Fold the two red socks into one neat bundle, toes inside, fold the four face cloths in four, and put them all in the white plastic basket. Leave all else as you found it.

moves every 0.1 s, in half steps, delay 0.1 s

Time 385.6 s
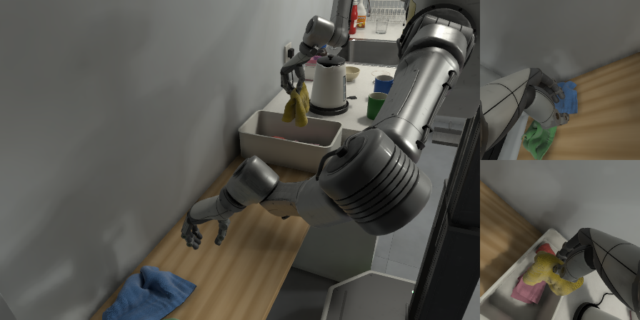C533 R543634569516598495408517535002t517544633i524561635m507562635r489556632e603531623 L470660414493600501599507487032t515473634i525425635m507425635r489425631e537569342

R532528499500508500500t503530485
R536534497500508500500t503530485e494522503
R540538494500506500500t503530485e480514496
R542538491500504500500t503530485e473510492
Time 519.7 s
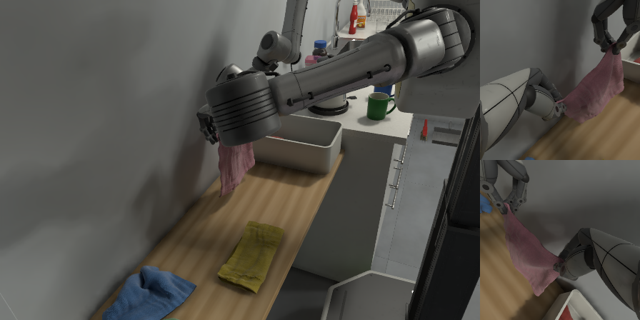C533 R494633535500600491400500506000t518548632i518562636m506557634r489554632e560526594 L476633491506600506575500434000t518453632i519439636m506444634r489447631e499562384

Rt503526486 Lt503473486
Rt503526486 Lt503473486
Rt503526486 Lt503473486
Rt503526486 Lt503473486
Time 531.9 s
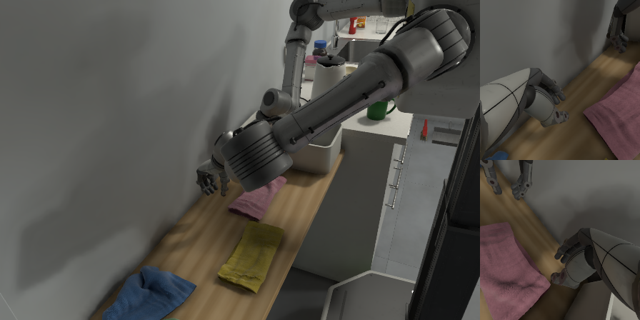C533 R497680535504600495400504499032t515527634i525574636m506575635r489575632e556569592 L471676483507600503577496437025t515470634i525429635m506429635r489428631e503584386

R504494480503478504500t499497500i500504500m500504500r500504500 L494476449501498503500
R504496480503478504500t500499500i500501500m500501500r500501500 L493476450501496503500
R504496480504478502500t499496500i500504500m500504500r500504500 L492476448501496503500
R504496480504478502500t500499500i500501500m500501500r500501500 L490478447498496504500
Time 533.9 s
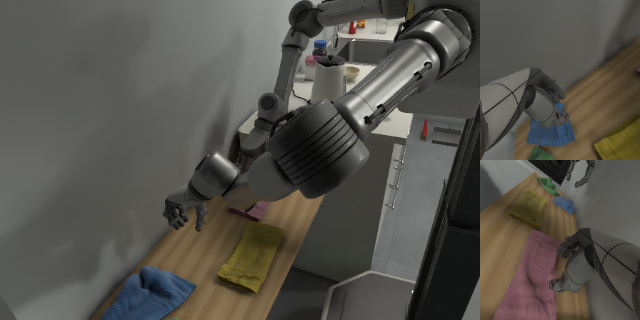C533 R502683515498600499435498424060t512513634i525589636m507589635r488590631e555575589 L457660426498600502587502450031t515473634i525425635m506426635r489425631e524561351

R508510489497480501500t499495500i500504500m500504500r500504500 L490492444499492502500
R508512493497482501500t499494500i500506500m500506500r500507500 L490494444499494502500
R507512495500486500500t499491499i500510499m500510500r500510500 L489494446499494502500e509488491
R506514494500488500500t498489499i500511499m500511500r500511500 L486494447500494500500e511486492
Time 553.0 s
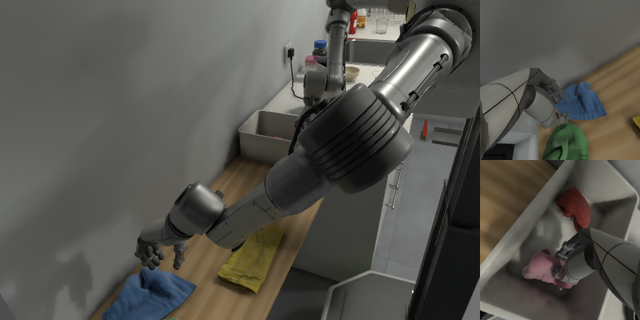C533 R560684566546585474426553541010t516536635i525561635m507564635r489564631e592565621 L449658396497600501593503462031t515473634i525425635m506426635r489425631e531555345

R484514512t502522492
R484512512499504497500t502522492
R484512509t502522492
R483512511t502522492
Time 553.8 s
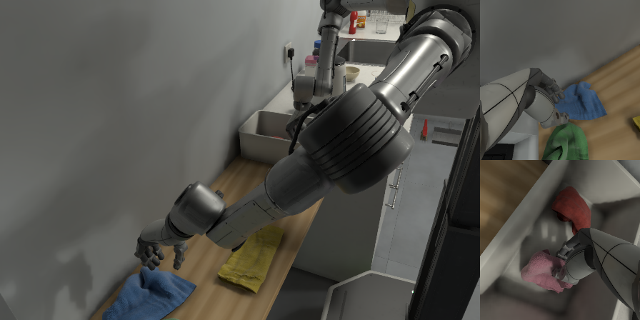C533 R552689570547584472429555544010t516536635i525561635m507564636r489564631e587567618 L449658396497600501593503462031t515473634i525425635m506426635r489425631e531555345

R485514510t502522492
R488512509t502522492
R492512507502502501500t502522492
R495510504t502522492
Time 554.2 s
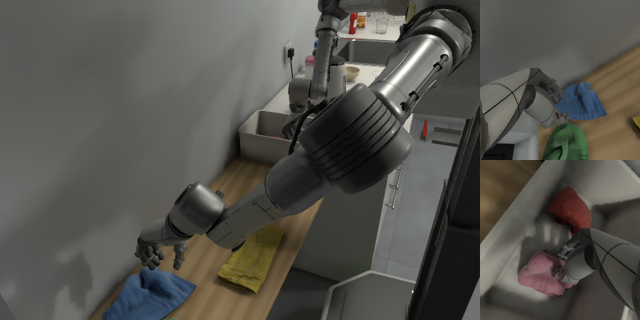C533 R549692572547584471429555544010t516536635i525561635m507564636r489564631e585569617 L449658396497600501593503462031t515473634i525425635m506426635r489425631e531555345

R498506504t502522492
Rt502522492
Rt502522492
R502498501t502522492
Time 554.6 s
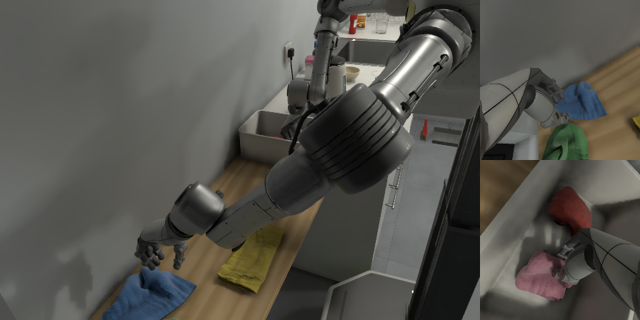C533 R548694572546584472429554545010t516536635i525561635m507564636r489564631e585569616 L449658396497600501593503462031t515473634i525425635m506426635r489425631e531555345

Rt502522492
R502500501t502520493i499493497m500493497
R505504498497502501500t501511496i499499499m500499498r500503500
R507504499t499499499i500507501m500505500r500507501
Rt499494500i500509501m499507500r500508501
R503500499t499493500i500508501m499506500r500506500
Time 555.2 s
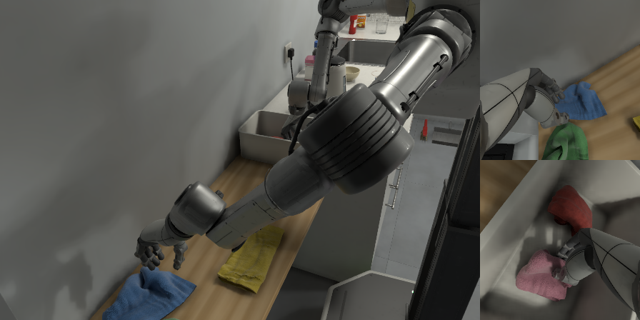C533 R548694572546584470429554545019t516533634i525568635m507569636r489570631e585570617 L449658396497600501593503462031t515473634i525425635m506426635r489425631e531555345

R501498498501496503500t499495500i500506500m500504500
R496496498503494506500t499497500i500502500
R494494503508494511500t500499500i500499500m501500500r500499500e505502503
R492492507509496516500t500501500m500499500r500499500
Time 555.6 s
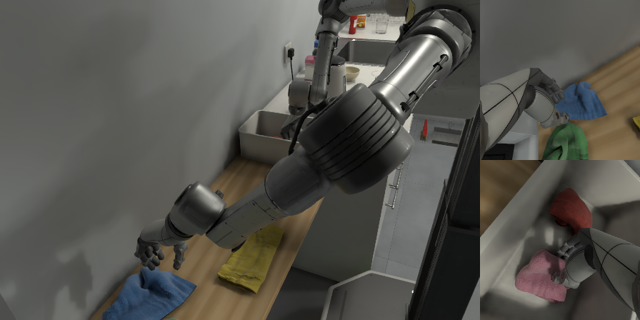C533 R547694572543586474426550544029t515528634i525573636m507573635r489573631e586571617 L449658396497600501593503462031t515473634i525425635m506426635r489425631e531555345

R488490509511496522500
R483488511513496526500
R480486512514496528500
R480484512516496529500
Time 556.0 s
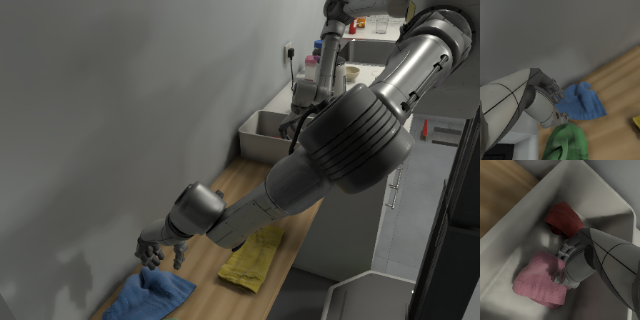C533 R543692575528595484417532545027t515529634i525571636m507572635r489572631e593574619 L449658396497600501593503462031t515473634i525425635m506426635r489425631e531555345

R479484514515496531500e527520506
R480482512513496530500
R480478512514496528500
R480476512513496526500
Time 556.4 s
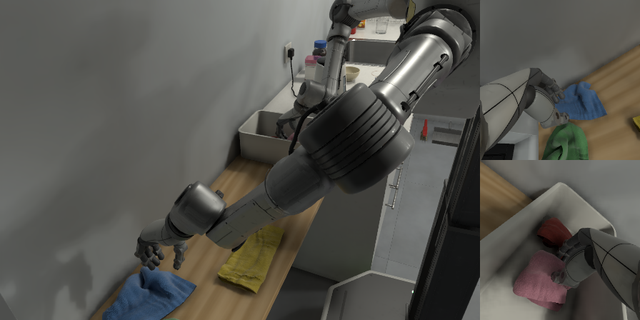C533 R537688578508600495411509545027t515529634i525571636m507572635r489572631e598578620 L449658396497600501593503462031t515473634i525425635m506426635r489425631e531555345

R481472510509496521500
R482462508506498517500
R485450503503498511500e501474507
R487438499502496505500
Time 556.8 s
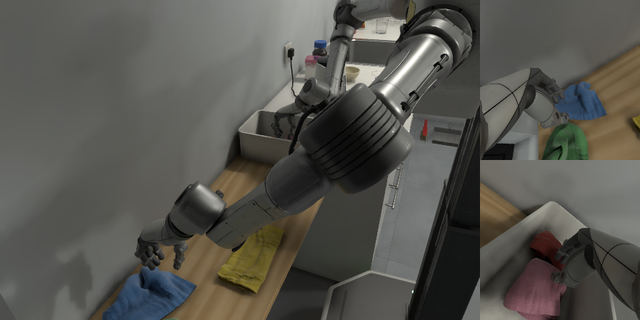C533 R532680579496600501410496544026t515529634i525571636m507572635r489572631e601577622 L449658396497600501593503462031t515473634i525425635m506426635r489425631e531555345

R489426496500496500500
R492436493499496497500
R497464496
R500490500
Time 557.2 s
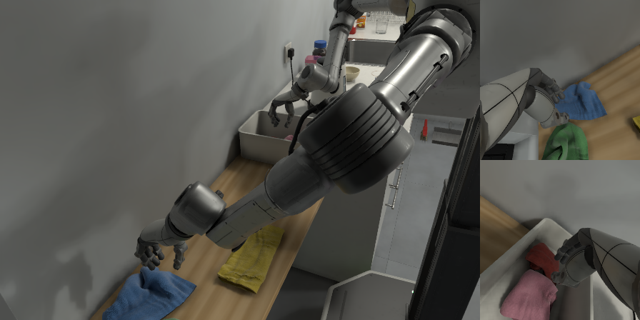C533 R530668578496600501409496541026t515529634i525571636m507572635r489572631e601568624 L449658396497600501593503462031t515473634i525425635m506426635r489425631e531555345

hold
hold
hold
R510498499
R517500498t500502500i500497500m500498500r500499500e500498500
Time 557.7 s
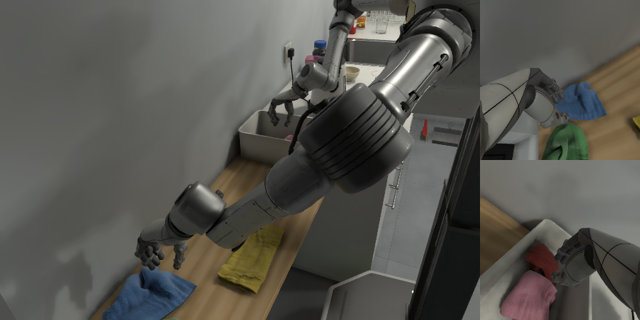C533 R530668578496600501409496541026t515529634i525571636m507572635r489572631e601568624 L449658396497600501593503462031t515473634i525425635m506426635r489425631e531555345

R524502497501502503500i500498500m500499500r500496500
R529504498503502504500t501508498i500495498m500498499r500493500
R534508496503502504500t500501500i500498500m500498500r499500500
R534510496503502506500t500503500i500496500m500495500r500499500
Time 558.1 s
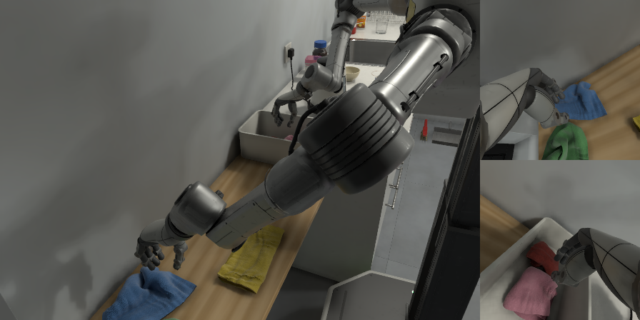C533 R534669578495600502409494542019t516534634i525567635m507570635r489567631e604570624 L449658396497600501593503462031t515473634i525425635m506426635r489425631e531555345

R532512495503502506500t500501501r500498500
R529514498503500506500i500499500m500499500
R524518497503500506500t501512497i499493498m500497499e508520498
R524522497503500506500t500501500i500499500m500499500e506522497
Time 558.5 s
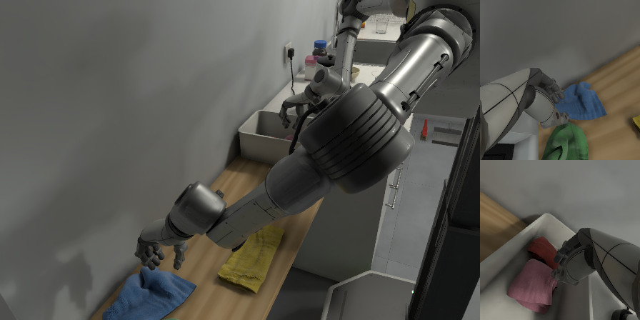C533 R540672577490599505410489543014t516535634i525565635m507566635r489566631e608575624 L449658396497600501593503462031t515473634i525425635m506426635r489425631e531555345

R523524496502500508500t500504499i500498500e507528495
R524528497502500508500t499496501i501503501
R522530498502500508500
R519532499502500508500
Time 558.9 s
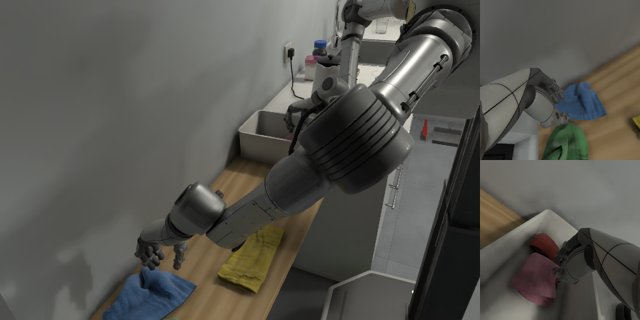C533 R544677576485599507411483542010t517539634i525563635m507565635r489565631e610581623 L449658396497600501593503462031t515473634i525425635m506426635r489425631e531555345

R514534499503500506500i500501500
R512534500503500506500e498530487
R507532499
R504532500501500503500
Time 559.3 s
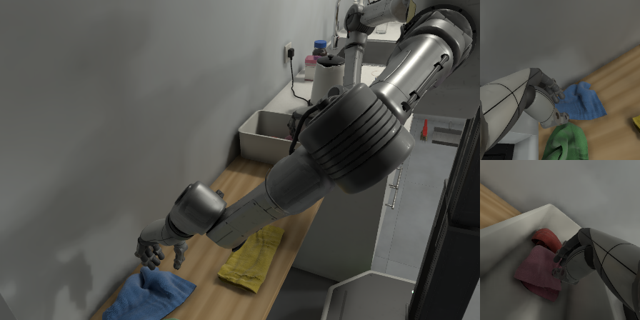C533 R547684576480598509412478542012t516537634i525565635m507565635r489565631e611587621 L449658396497600501593503462031t515473634i525425635m506426635r489425631e531555345

R502532501501500503500
R502530501501500503500
R502528501
R499526502e488518489
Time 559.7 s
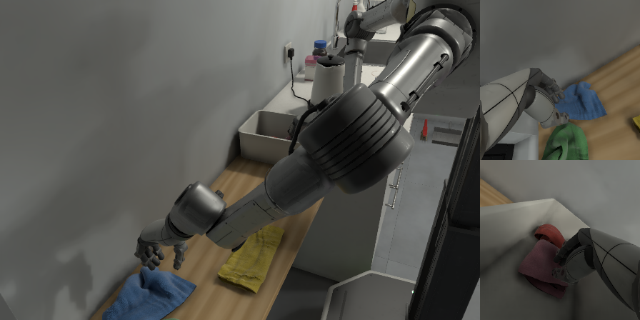C533 R547691576479597510412477542012t516537634i525565635m507565635r489565631e611592619 L449658396497600501593503462031t515473634i525425635m506426635r489425631e531555345

R497520501
R499514502
R501508503
Rt500499501
